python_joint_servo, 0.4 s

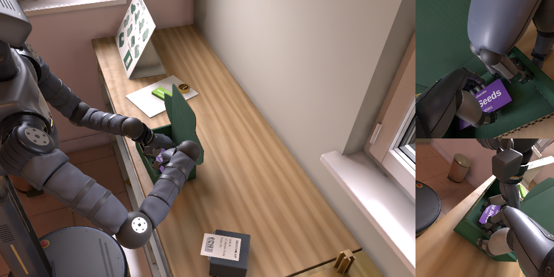R joints 49 41 -61 96 91 -71 -57, 469 -115 884, 0 0 -100, -16 99 0, 6, tips 15 35 125, 21 56 126, 4 56 124, -12 54 121, -27 52 110. L joints 24 7 -54 104 -8 -93 58, 477 -11 844, 0 0 -100, -100 -8 0, 53, tips 16 -10 124, 21 -78 125, 4 -78 125, -13 -78 121, -28 -90 109. Torso joints 737. Base. Camera 208 -1020 1945, 29 67 -69, 93 -37 4
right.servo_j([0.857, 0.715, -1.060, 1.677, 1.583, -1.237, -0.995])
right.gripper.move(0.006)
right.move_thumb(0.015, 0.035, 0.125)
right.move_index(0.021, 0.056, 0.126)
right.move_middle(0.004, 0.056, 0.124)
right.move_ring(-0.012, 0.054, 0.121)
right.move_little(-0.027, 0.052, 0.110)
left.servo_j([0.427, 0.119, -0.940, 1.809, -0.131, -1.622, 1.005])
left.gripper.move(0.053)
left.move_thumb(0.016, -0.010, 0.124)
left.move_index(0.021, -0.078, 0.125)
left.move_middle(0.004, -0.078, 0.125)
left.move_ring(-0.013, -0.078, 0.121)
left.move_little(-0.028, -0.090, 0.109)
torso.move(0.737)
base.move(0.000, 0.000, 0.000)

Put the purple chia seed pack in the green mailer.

right.servo_j([0.857, 0.715, -1.060, 1.678, 1.583, -1.236, -0.995])
right.gripper.move(0.000)
right.move_thumb(0.015, 0.042, 0.123)
right.move_index(0.021, 0.050, 0.124)
right.move_middle(0.004, 0.054, 0.123)
right.move_ring(-0.012, 0.051, 0.120)
right.move_little(-0.027, 0.053, 0.110)
left.servo_j([0.422, 0.121, -0.941, 1.802, -0.135, -1.610, 1.009])
left.gripper.move(0.038)
left.move_thumb(0.014, -0.025, 0.123)
left.move_index(0.020, -0.070, 0.124)
left.move_middle(0.004, -0.075, 0.125)
left.move_ring(-0.013, -0.075, 0.121)
left.move_little(-0.028, -0.091, 0.109)
base.move(0.000, 0.000, 0.001)
